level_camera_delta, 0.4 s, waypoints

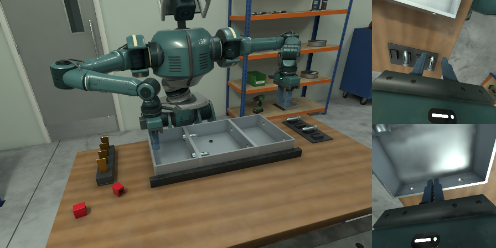R -129 422 698, 0 100 0, 26 0 -97, 4. L 400 373 925, 0 100 0, -25 0 97, 38. Base. Camera 489, -2 44 90, 100 5 0

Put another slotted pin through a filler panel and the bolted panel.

R500500500500499501503 L580520525500500499500 B500500500
